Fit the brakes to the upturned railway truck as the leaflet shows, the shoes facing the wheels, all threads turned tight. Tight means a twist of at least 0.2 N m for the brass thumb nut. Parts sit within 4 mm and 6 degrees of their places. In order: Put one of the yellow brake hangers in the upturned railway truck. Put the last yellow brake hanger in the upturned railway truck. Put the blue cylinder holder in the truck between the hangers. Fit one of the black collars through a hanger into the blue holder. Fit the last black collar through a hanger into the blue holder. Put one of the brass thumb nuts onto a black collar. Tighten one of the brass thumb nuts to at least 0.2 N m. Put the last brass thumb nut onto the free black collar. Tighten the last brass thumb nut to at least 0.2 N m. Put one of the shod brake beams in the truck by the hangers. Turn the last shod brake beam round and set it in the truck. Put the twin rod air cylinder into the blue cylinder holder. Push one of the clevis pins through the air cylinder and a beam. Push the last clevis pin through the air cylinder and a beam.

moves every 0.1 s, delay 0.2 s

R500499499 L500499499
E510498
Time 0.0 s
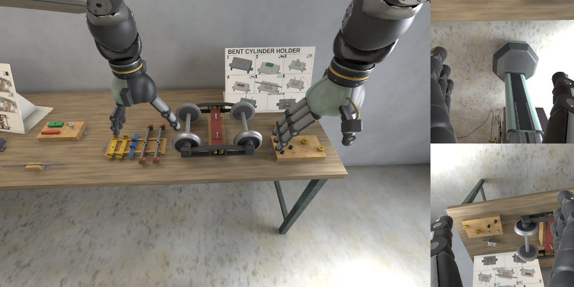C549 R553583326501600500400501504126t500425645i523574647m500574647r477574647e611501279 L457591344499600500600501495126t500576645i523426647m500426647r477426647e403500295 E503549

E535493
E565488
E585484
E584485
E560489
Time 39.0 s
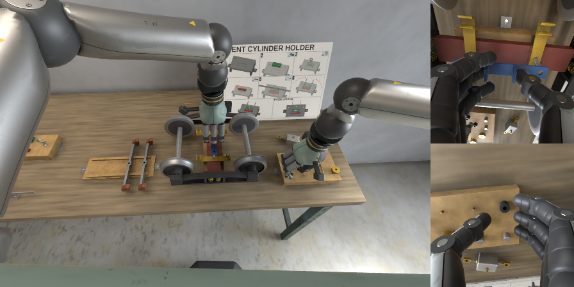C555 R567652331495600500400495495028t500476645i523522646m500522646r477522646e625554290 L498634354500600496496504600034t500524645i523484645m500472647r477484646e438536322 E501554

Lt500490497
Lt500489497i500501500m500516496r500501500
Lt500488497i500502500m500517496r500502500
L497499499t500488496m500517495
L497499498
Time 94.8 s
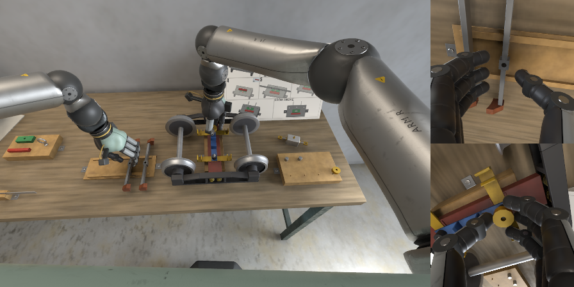C555 R499642368500600500529500596026t500479645i523511645m500523648r477511645e552551321 L423654344512599500401512496032t500525645i523476646m500476647r477476646e373552290 E501554

Rt500494500i500510501m500501499r500510501
Rt500498500i500507501m500498499r500507501
R501497498500496500500e496495501
R501493498500486500500e496486500
R501490499500473500500e494483499
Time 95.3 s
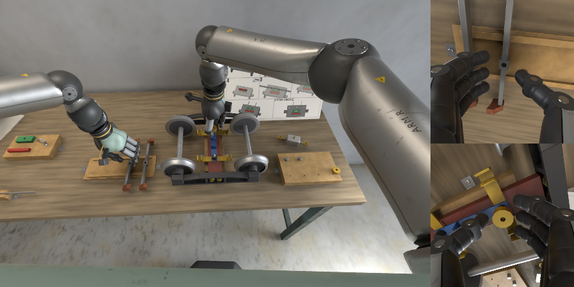C555 R499642368500600500528500596034t500473645i523522646m500525647r477522646e552551321 L423654344512599500401512496032t500525645i523476646m500476647r477476646e373552290 E501554

R501493499500458500500t500501500e494485499
R501498499501447500500e495489499
R501499499501442500500
R501499499500442500500
R502499499500444499500
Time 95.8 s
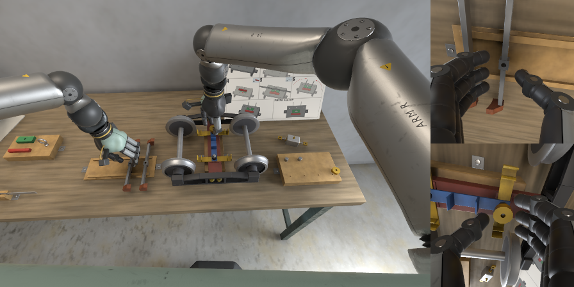C555 R499640368500600500459500591032t500474645i523523646m500524647r477523646e551544321 L423655344512599500401512496032t500525645i523476646m500476647r477476646e374552290 E501554

R502499498501444499500
R501499498501443500500
R501498499500442500500e490486496
R501499499500442500500
R501499500501442500500
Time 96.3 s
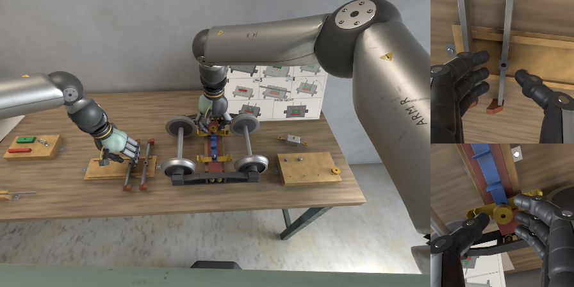C555 R499640368500600500400500508032t500474645i523523646m500524647r477523646e549538320 L423655344512599500401512496032t500525645i523476646m500476647r477476646e374552290 E501554

R501499499501444500500
R501498499500444500500e493497498
R501499499500444500500e496503500
R501500499501443500500e497505501
R501499499501442500500e497505501
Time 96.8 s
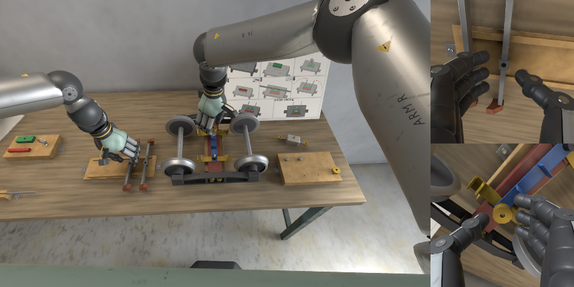C555 R498639369500600500445500417032t500474645i523523646m500524647r477523646e546530318 L423654344512599500401512496032t500525645i523476646m500476647r477476646e374552290 E501554

R500499499501442500500e497505501
R500499499501443500500e496503500
R500499498501442500500e496503500
R500499498501442500500e496502500
R501499499501443499500e497505501
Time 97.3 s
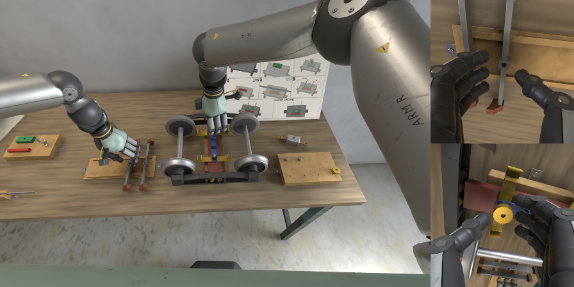C555 R498639369500600500548500412032t500474645i523523646m500524647r477523646e545531318 L423654344512599500401512496032t500525645i523476646m500476647r477476646e374552290 E501554

R501499499502442498500e500509502
R501500499504442498500e503507502
R501500499505441498500e506505502
R500499500505442499500e507500501
R499500499505443500500e508495500
